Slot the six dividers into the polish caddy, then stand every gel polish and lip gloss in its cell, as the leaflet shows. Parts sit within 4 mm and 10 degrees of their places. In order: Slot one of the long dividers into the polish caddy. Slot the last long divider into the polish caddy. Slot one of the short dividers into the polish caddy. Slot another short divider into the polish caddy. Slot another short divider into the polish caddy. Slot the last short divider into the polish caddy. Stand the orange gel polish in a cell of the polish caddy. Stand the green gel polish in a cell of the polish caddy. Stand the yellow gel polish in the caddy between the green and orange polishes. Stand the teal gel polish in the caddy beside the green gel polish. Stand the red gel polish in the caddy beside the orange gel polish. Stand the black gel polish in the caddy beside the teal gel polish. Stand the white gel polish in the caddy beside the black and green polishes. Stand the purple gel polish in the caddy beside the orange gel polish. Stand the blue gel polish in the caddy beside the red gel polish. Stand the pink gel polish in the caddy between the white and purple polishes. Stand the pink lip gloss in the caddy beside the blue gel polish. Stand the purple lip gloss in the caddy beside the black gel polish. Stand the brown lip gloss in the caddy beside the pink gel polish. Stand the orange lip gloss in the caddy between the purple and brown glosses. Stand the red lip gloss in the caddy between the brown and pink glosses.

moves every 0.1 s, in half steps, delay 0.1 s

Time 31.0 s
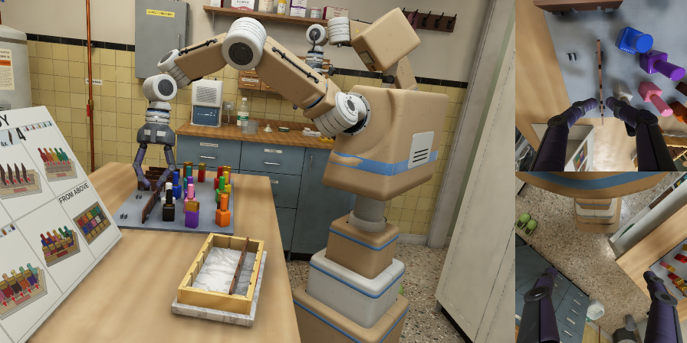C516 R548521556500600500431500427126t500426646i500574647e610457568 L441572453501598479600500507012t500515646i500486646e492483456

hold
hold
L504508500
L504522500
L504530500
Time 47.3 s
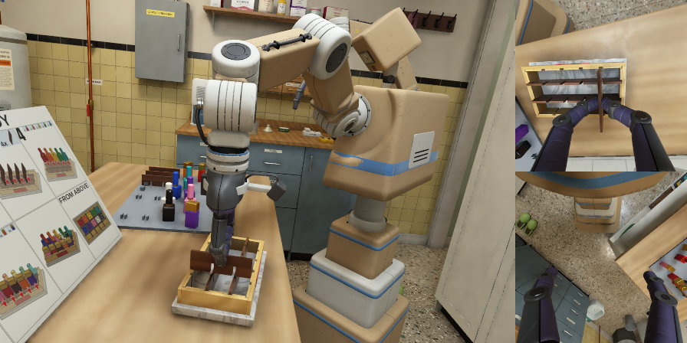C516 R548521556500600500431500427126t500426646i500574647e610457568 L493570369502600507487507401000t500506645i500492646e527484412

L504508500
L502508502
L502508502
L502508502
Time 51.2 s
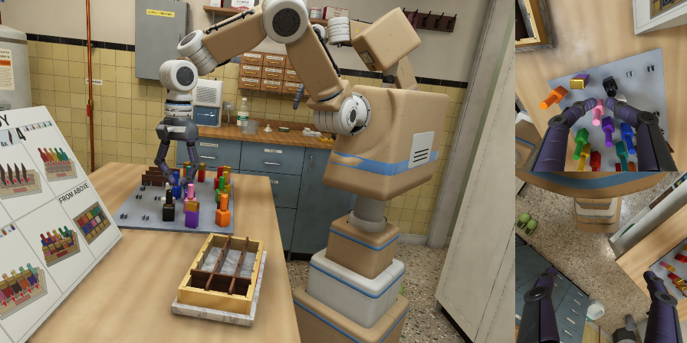C516 R548521556500600500431500427126t500426646i500574647e610457568 L457563443504600498404504529011t500514646i500486647e508469442

L459496597502564502500e457518551
L457498599502566502500e457522557
L459500597504564502500e459522561
L459502597504564502500e461524567
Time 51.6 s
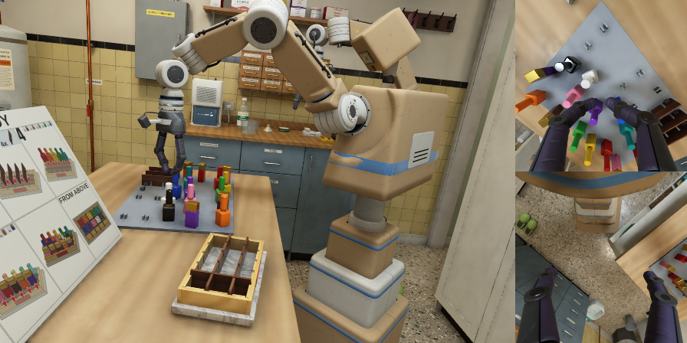C516 R548521556500600500431500427126t500426646i500574647e610457568 L448563463502600497428503569011t500514646i500486647e500472454

L459504597502564502500e463530572
L459506595502564502500e465534576
L461508593504562502500
L465512580504554502500
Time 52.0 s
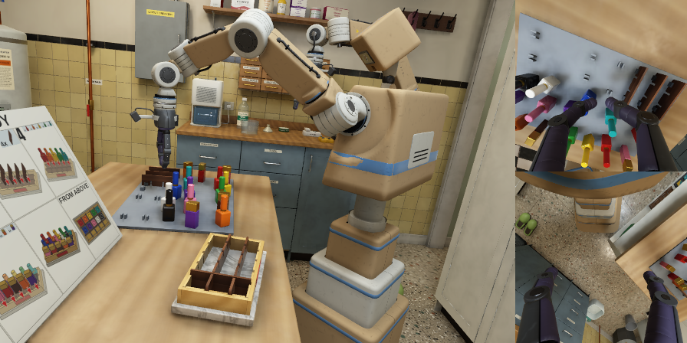C516 R548521556500600500431500427126t500426646i500574647e610457568 L438565482501600498466502594011t500515646i500486647e493478470

L473516562502544502500e477544556
L485520540502528502500e480542532
L492524520502514502500
L498516506
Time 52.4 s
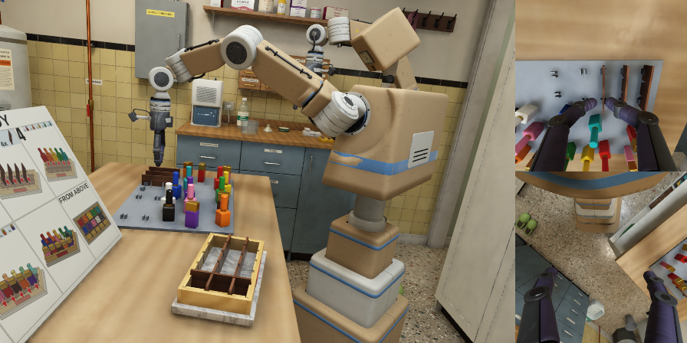C516 R548521556500600500431500427126t500426646i500574647e610458567 L433570494501600499492501600011t500515646i500486647e489485477

hold
hold
hold
hold
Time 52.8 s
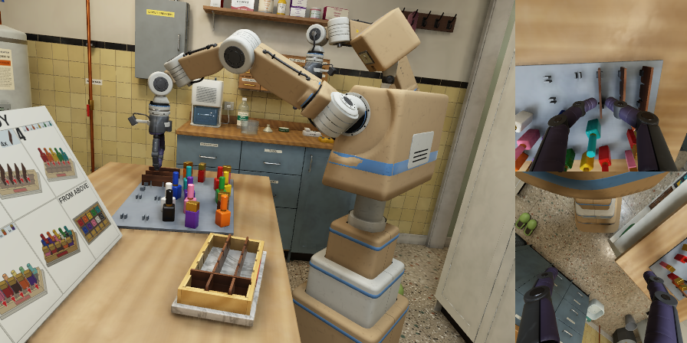C516 R548521556500600500431500427126t500426646i500574647e610457567 L432571494500600499493501600011t500515646i500486647e489486477

hold
L504496498
hold
L506496498
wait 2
L504510500500502500500
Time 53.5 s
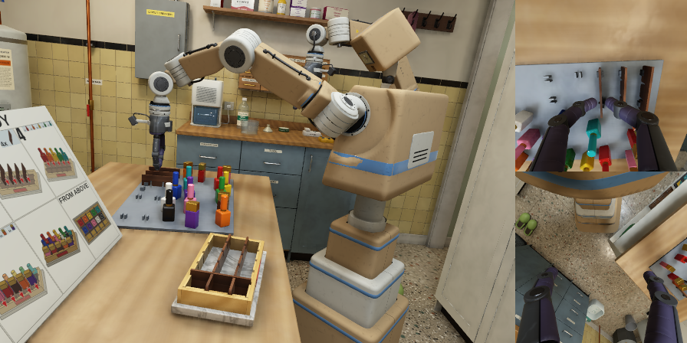C516 R548521556500600500431500427126t500426646i500574647e610458567 L433571494500600499493501600011t500515646i500486647e489485477

L504522500
L504528498
L504526498
L504522498
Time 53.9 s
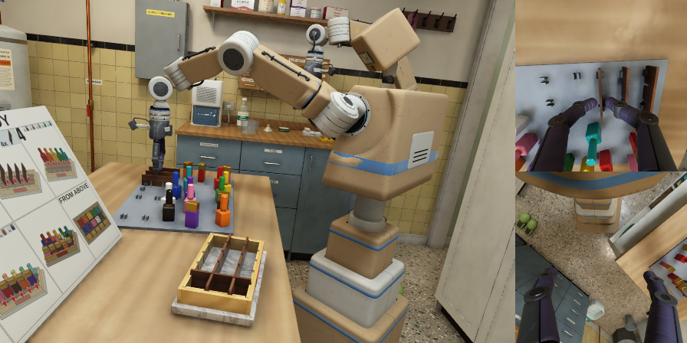C516 R548521556500600500431500427126t500426646i500574647e610458567 L433576494500600499494501600011t500515646i500486647e488488477

L504516500
hold
L504500500
hold
